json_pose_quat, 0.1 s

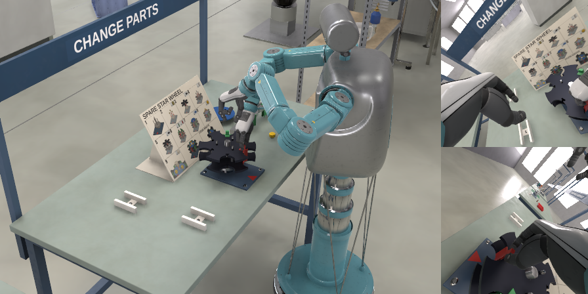R 381 154 146, 0 5 -100, 25 97 5, 3, tips 16 35 124, 16 61 126, 6 45 62. L 401 301 346, 0 0 -100, -100 0 0, 14, tips 15 -27 124, 15 -67 125, 7 -44 74. Base. Camera -26 2002 1348, 22 -81 -54, -96 -27 1
{"right": {"position": [0.381, 0.154, 0.146], "rotation": [0.001, -0.128, -0.991, -0.023], "gripper": 0.003, "thumb": [0.016, 0.035, 0.124], "index": [0.016, 0.061, 0.126], "middle": [0.006, 0.045, 0.062]}, "left": {"position": [0.401, 0.301, 0.346], "rotation": [0.001, -0.707, 0.707, -0.002], "gripper": 0.014, "thumb": [0.015, -0.027, 0.124], "index": [0.015, -0.067, 0.125], "middle": [0.007, -0.044, 0.074]}, "base": [0.000, 0.000, 0.000]}

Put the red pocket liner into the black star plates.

{"right": {"position": [0.380, 0.154, 0.146], "gripper": 0.005, "thumb": [0.017, 0.033, 0.124], "index": [0.016, 0.063, 0.126], "middle": [0.006, 0.045, 0.063]}, "left": {"position": [0.401, 0.300, 0.346], "thumb": [0.015, -0.026, 0.125], "index": [0.015, -0.067, 0.126]}}
